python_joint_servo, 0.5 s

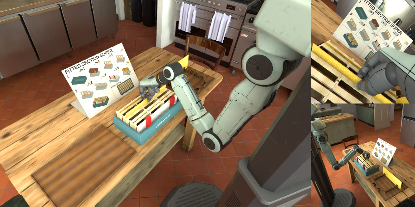R joints -21 3 125 8 -89 -10, 509 213 141, 4 2 -100, 83 55 4, 0, tips 20 47 149, 31 65 150, 8 63 150, -14 50 71. Torso joints 637. Base. Camera -260 447 871, 68 -25 -69, -32 -95 2
arm.servo_j([-0.361, 0.050, 2.177, 0.138, -1.552, -0.180])
arm.gripper.move(0.000)
arm.move_thumb(0.020, 0.047, 0.149)
arm.move_index(0.031, 0.065, 0.150)
arm.move_middle(0.008, 0.063, 0.150)
arm.move_ring(-0.014, 0.050, 0.071)
torso.move(0.637)
base.move(0.000, 0.000, 0.000)

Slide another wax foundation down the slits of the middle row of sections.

arm.servo_j([-0.361, 0.043, 2.172, 0.137, -1.536, -0.182])
arm.move_thumb(0.020, 0.052, 0.148)
arm.move_index(0.031, 0.064, 0.150)
arm.move_middle(0.008, 0.060, 0.149)
arm.move_ring(-0.013, 0.050, 0.071)
